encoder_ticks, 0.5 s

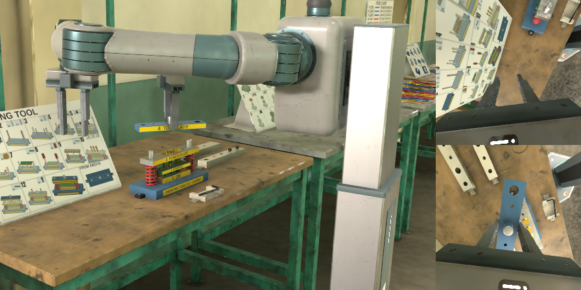R joints 84 26 -82 109 -94 97 34, 549 -69 185, 0 0 -100, -76 65 0, 52. L joints 96 51 -92 100 93 -92 -25, 615 323 229, 0 0 -100, -96 -28 0, 49. Torso joints 736. Base. Camera -403 1490 579, 43 -87 -24, -89 -45 3
2999,2342,1111,3292,976,3147,2432,52,3135,2632,1002,3188,3112,1004,1768,49,736,0,0,2048

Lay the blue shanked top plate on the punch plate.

2997,2243,1093,3311,969,3144,2195,42,3134,2632,1001,3190,3110,1006,1769,49,738,0,0,2048
